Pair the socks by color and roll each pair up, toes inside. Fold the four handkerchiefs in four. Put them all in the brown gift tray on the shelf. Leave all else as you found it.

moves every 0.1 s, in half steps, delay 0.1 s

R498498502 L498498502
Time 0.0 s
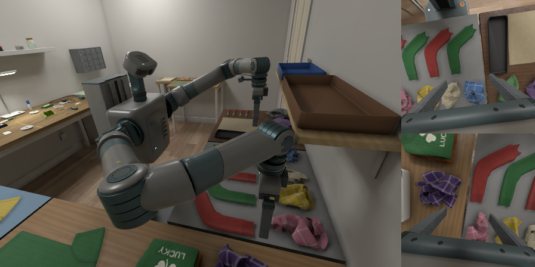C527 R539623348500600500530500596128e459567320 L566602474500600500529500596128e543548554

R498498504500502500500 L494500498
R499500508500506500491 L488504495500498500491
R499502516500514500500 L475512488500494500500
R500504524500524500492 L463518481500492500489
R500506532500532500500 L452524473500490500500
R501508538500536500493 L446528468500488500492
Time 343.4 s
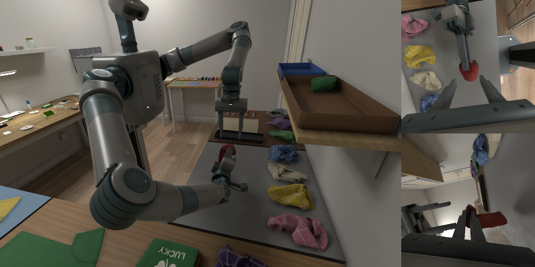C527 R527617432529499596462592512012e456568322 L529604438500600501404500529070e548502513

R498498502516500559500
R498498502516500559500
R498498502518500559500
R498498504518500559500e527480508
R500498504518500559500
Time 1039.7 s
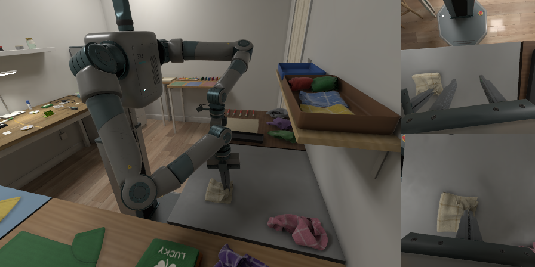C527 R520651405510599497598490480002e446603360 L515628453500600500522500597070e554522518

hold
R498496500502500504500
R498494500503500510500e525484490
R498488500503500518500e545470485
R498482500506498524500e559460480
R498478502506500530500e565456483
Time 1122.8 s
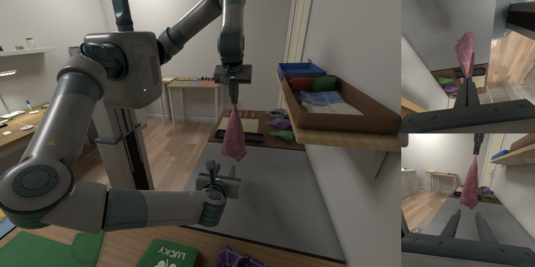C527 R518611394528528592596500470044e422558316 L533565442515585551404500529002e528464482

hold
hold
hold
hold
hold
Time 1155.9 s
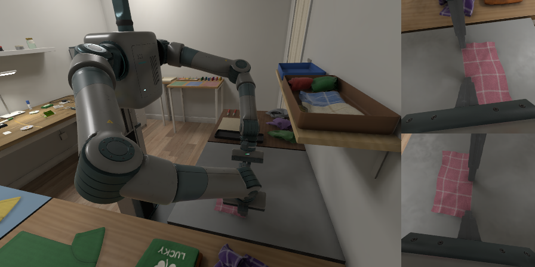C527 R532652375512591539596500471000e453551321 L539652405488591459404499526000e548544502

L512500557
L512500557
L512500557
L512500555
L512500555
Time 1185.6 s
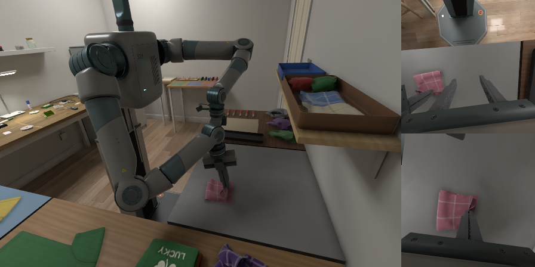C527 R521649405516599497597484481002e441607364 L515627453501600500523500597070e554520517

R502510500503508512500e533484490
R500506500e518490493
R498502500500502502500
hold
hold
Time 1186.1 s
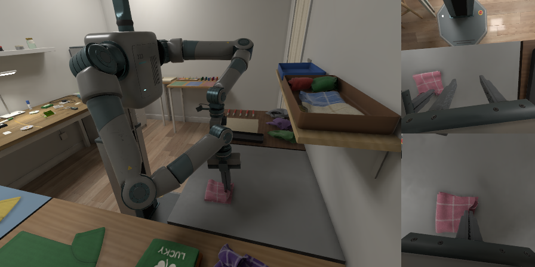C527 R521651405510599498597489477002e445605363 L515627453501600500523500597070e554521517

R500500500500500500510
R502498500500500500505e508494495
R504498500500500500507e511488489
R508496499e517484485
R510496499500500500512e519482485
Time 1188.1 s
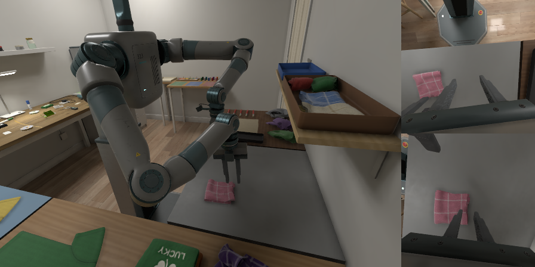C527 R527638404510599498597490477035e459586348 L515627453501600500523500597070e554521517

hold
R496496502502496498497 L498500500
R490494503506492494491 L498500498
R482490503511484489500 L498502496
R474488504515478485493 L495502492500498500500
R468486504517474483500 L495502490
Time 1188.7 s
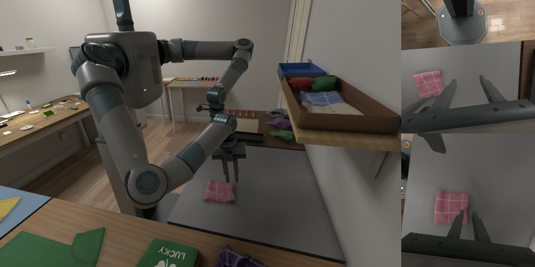C527 R526638404513599501597487481026e456586345 L515628452501600500523500597070e554521517

R466484506519470481493 L495502490
R466482506521470478500 L497504492
R466484506521468478500 L497504492
R464484507521470478500 L495504492
R462484507520470476500 L495502490
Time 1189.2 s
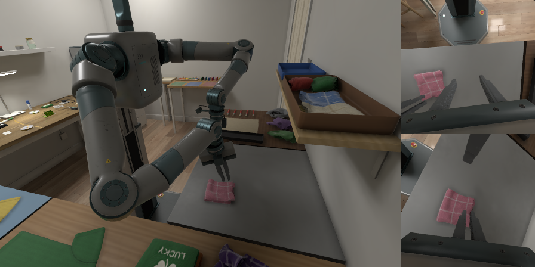C527 R518634405526594521596473502012e437582332 L515629450501600500522500598070e553522514

R459486509520472474500 L495502490
R457488511520472474503 L495502492500498500500
R457488511520474472500 L495504492
R455488511520474472504 L497504492
R451490512518476471500 L497504492
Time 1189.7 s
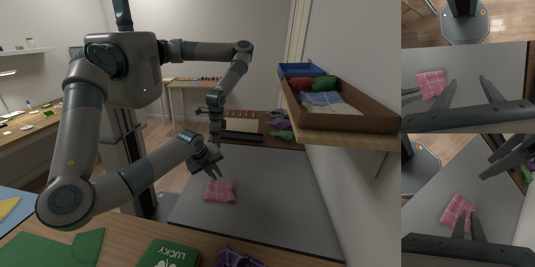C527 R509632406537583542587453516019e417574323 L514630447501600500521500598070e553524511

R449492514518480469504 L497504492
R447496514518484465500 L495504492
R445500514517486463504 L495502490500500500500
R441504514517490463500 L495504486
R441508514515496463504 L493506480500498502500
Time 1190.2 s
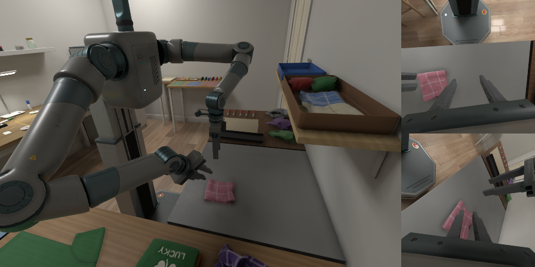C527 R498631409549565558569430520027e398565319 L513631445500600500521500598070e552525509

R443512514514504465500 L490510473
R445514514512508467503 L489512463500496500500
R449514514510512471500 L487514459
R455514513508514475500 L487514459e487512453
R461516513505516480500 L487512461500498500500
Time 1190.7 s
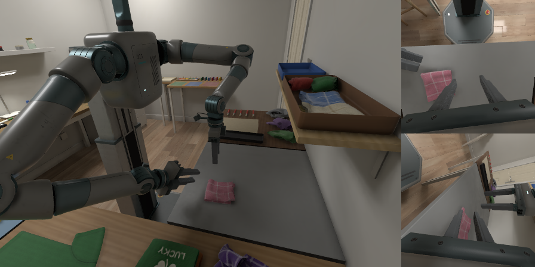C527 R485634411565545561550414510034e380567324 L511634437500600501519499598070e550528501

R465518513503520482503 L487512459
R463522511501526482500 L485514453498496500500
R459526511501532480503 L482516447
R455532509499536480500e379550633 L482518443498496500500
R455534509497538482503e390544642 L482520439500496498500
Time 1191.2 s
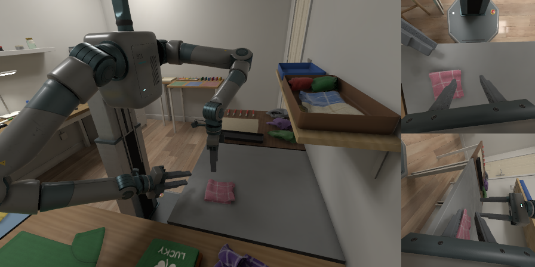C527 R478639413579534551539408501040e360576341 L509637428499600500517500598070e547531493

R458536507493540486500e401538651 L482520439
R461536509489540491500e407532663 L482520439500496500500
R461536509486540495500e418526672 L482520441
R463536511486540497505e430520673 L484522447498498500500
R465534509486540497500e449514658 L485528459
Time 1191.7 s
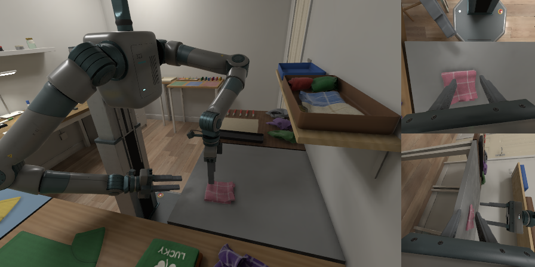C527 R468647415594527521528404497048e335584381 L504642413499600501515499599070e540538479

R467530508488536497500 L490530471498498498500
R474522506490528497500 L491530481
R482516505492518499500 L491526489
L492520495500502500500
L492514501500506500500
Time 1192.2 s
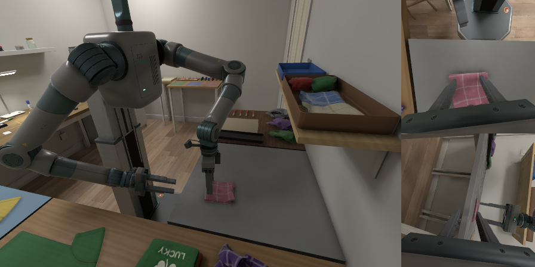C527 R462653416597526497526403499048e330586402 L502648407500600500514500599070e536543474

L490510503500510500500
L490506505498512500500
L488504505498514500500
L490502505500516500500
L490502505500516500500
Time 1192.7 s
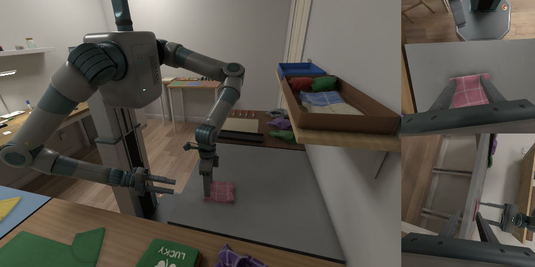C527 R462653416597526497526403499048e330586403 L500651407500600500522500598070e535544474

L492504503500512500500
L492506503500508500500
L494506502
hold
L498502502
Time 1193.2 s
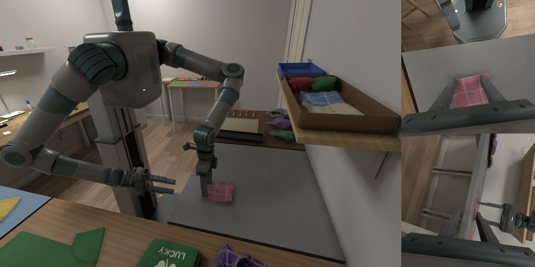C527 R462653416597526497526403499048e330586403 L499652407500600501529500596070e535545473

hold
hold
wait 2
L498502502
L498504502
L500506502
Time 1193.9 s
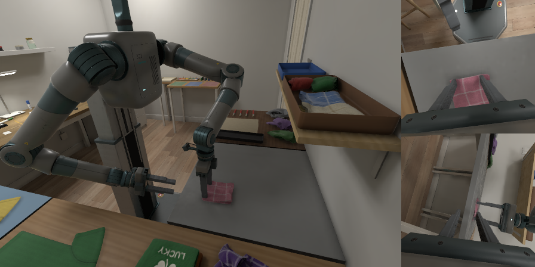C527 R462653416597526497526403499048e330586403 L499653407500600501529500596070e534545473

L500506502
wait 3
L500500504
L500494502
L506484502
R498498502 L512476499
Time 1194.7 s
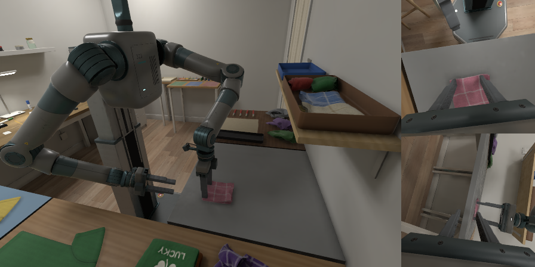C527 R462653416597526497526403499048e330586403 L499652407500600501529500596070e535545473

L526476498498498498500
L538482495498496498500
L548490495500494500500
L552496494500494500500
L544502497
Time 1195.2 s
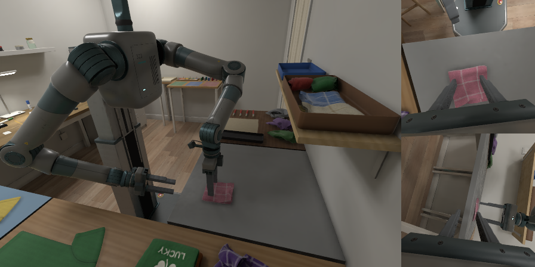C527 R462653416597526497526403499048e330586403 L507649406500600500526500597070e537542475

L534508498500496500500
L520514499
L512518499
L504516502
L502512502
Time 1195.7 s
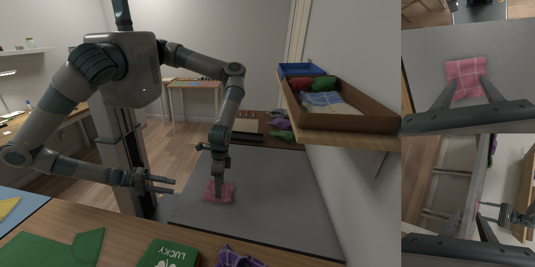C527 R462653416597526497526403499048e330586403 L513652405500600501524500597070e537544476

L500506502
hold
hold
hold
hold
L500502502
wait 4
L500502502498498500500
L498504502498494500500
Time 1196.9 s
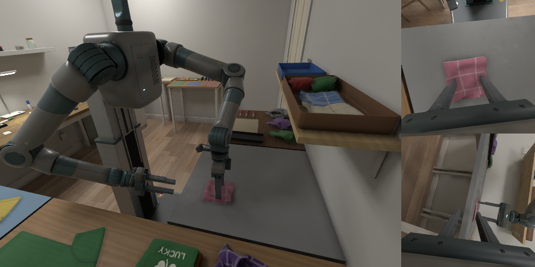C527 R462653416597526497526403499048e330586403 L513653405500600501524499597070e536545476

L496502502498488498500
L494502502500480498500
L492504505500472500500
L490504505498464500500
L488502505498458500500
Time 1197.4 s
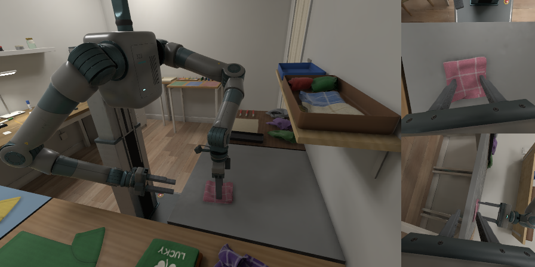C527 R462653416597526497526403499048e330586403 L512653405500600501511499599070e536546476

L488502505498456500500
L486504505498456502500
L488504505498458500500
L488504505498458500500
L488504505498458500500
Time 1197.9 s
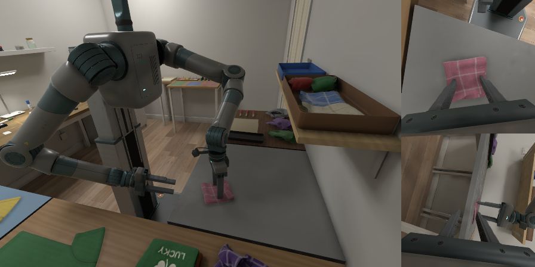C527 R462653416597526497526403499048e330586403 L510653406500600500479500598070e536547477

L488504505498456500500
L488502505498456500500
L488502503498456500500
L488504503498456500500
L488504505498456500500
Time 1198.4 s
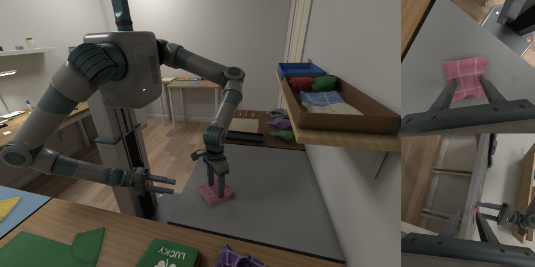C527 R462653416597526497526403499048e330586403 L508653406500600500449500586070e536550478

L488504505498456500500
L488504505498458500500
L488504505498458500500
L488502505498456498500
L488502505498456498500
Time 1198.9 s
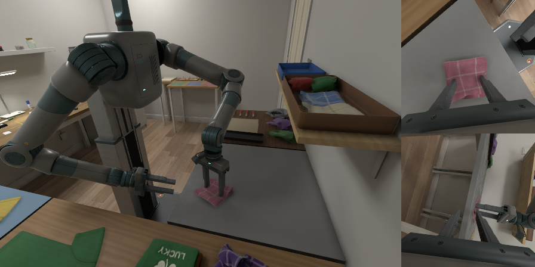C527 R462653416597526497526403499048e330586403 L506653407500600500425500566070e536552479

L486504505498456498500
L488504503498458500500
L486502503498458500500
L488502503500456500500
L488504505500456498500
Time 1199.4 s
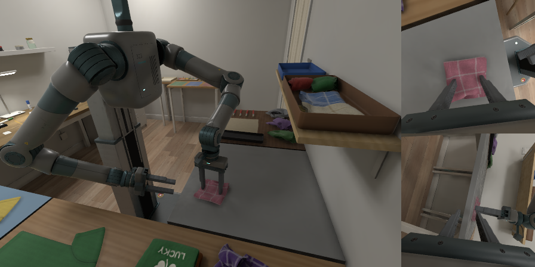C527 R462653416597526497526403499048e330586403 L504653407500600500409500541070e535555480

L488504505500456498500
L490504505498464498500
hold
L496504502
hold
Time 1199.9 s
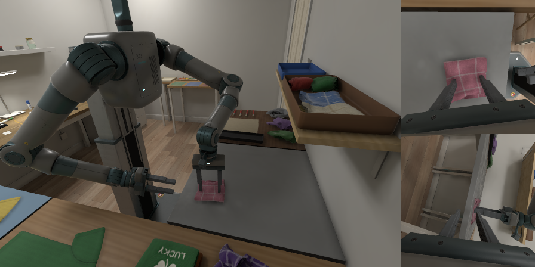C527 R462653416597526497526403499048e330586402 L502653408500600500401500514070e534558482

hold
L496504502500492498500
L492504503500476498500
L488504505500464498500
L486504505500458500500
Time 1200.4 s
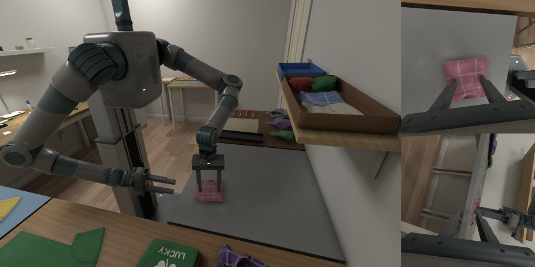C527 R462653416597526497526403499048e330586402 L501653408500600500400500502070e534559482

L488502505500456500500
L488502505500456498500
L488504505500456498500
L486504505500458498500
L486504505500458498500
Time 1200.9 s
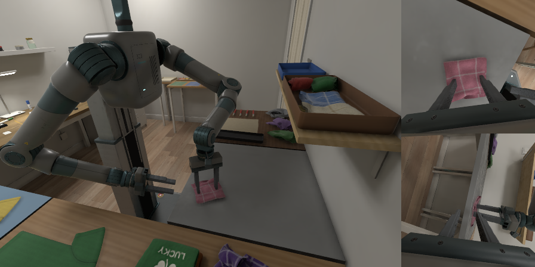C527 R462653416597526497526403499048e330586402 L499653408500600500404500473070e533562483

L484504505500456498500
L484504505500456498500
L484504505500456498500
L484504507500458498500
L484504507500458500500
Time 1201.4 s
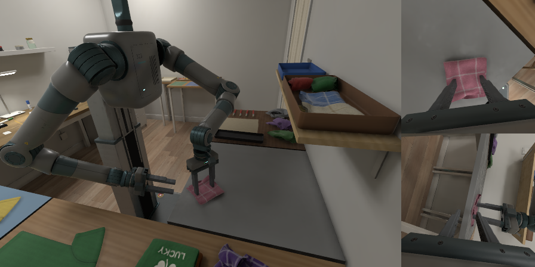C527 R462653416597526497526403499048e330586403 L495653409500600500419500441070e531567484

L484504505500456500500
L484502505500456500500
L484504505500456498500
L484504505500458498500
L482504507502458498500
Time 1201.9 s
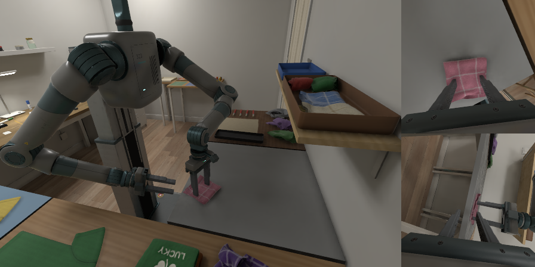C527 R462653416597526497526403499048e330586403 L492653410500600499442500419070e529572486

L482504507502458500500
L478504508500460500500
L473504510500464500500
L465504511500470500500
L459504513502474500500
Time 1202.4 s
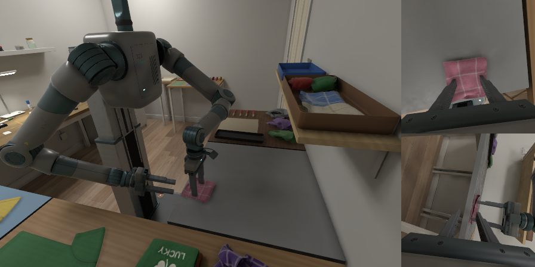C527 R462653416597526497526403499048e330586402 L488653411500600499467499405070e525577487

L457504513502476500500
L459504513502480500500
L467504510500484500500
L475504510500488500500
L484504507
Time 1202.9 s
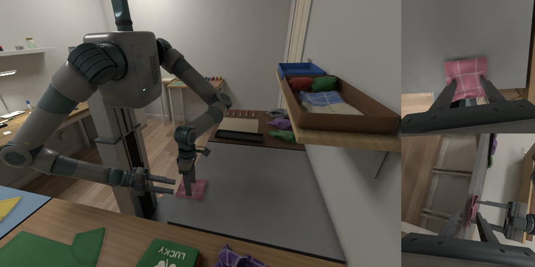C527 R462653416597526497526403499048e330586403 L480653412500600499481499402070e522581486

hold
hold
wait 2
R500500502500502496500
R504500504499502492505
R508502503499504488500
